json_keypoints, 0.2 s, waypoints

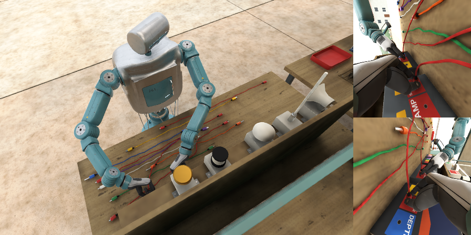R 678 -308 56, 77 5 -63, -7 100 0, 0, tips 18 38 123, 16 61 125, 6 45 62. L 679 -135 56, 76 -8 -64, 10 99 0, 1, tips 19 -35 123, 16 -58 125, 7 -45 62. Base. Camera 940 -236 995, -54 23 -81, 48 88 -7
{"right": {"points": [585.5, -314.8, 131.7, 678.9, -318.3, 55.8, 677.5, -298.3, 55.8], "thumb": [18.0, 38.0, 123.1], "index": [16.0, 60.8, 125.0], "middle": [6.4, 44.8, 62.3]}, "left": {"points": [587.1, -124.6, 132.8, 680.0, -123.9, 56.0, 677.8, -145.1, 56.1], "thumb": [19.0, -35.0, 123.3], "index": [16.2, -57.8, 125.4], "middle": [6.6, -44.8, 62.4]}, "base": [0.0, 0.0, 0.000]}

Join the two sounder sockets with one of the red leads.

{"right": {"points": [591.6, -315.2, 130.4, 685.7, -320.4, 55.4, 684.7, -300.5, 55.4], "thumb": [18.7, 59.9, 112.8], "index": [19.8, 37.3, 114.4], "middle": [6.3, 44.4, 63.1]}, "left": {"points": [594.8, -122.8, 131.1, 687.9, -119.9, 54.7, 686.2, -140.4, 54.7], "thumb": [18.7, -57.3, 113.4], "index": [20.7, -33.6, 113.9], "middle": [6.4, -44.9, 62.7]}}
